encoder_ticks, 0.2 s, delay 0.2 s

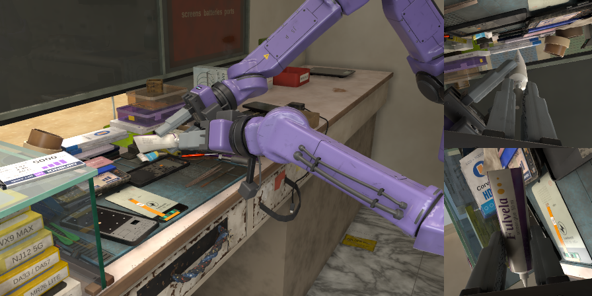R joints 144 -2 -7 97 133 -30 149, 704 -229 112, 85 24 -47, -47 -6 -88, 30. L joints 69 6 116 71 45 34 157, 668 -173 123, 58 -77 -27, 80 48 37, 13. Torso joints 547. Camera 775 547 378, -21 -91 -35, -97 23 0
3681,2022,1969,3155,3566,1709,3740,30,2839,2112,3364,2855,2557,2440,3840,13,547

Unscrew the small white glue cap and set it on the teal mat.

3650,2058,1944,3098,3369,1683,3777,20,2919,2145,3246,2861,2604,2368,3578,0,547
